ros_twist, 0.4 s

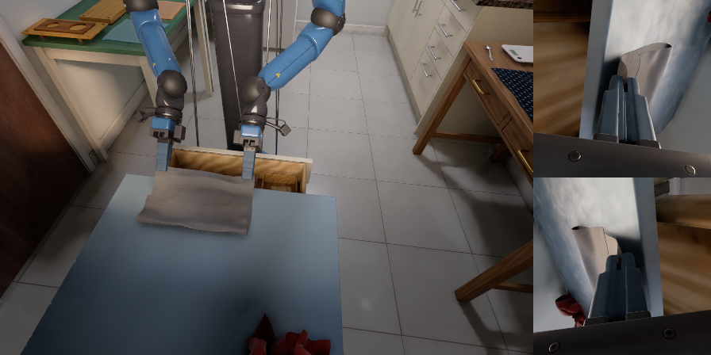R 407 -121 154, 78 0 -63, -63 0 -78, 2. L 406 108 156, 78 0 -62, 62 1 78, 2. Base. Camera 892 199 727, -65 -5 -76, -11 99 3

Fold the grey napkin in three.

right_twist: {linear: {x: 0.049, y: 0.000, z: 0.050}, angular: {x: 0.00, y: 0.47, z: 0.00}}
right_gripper: {position: 0.003}
left_twist: {linear: {x: 0.049, y: 0.001, z: 0.049}, angular: {x: 0.00, y: 0.47, z: 0.00}}
left_gripper: {position: 0.003}
cmd_vel: {linear: {x: 0.000, y: 0.000}, angular: {z: 0.000}}
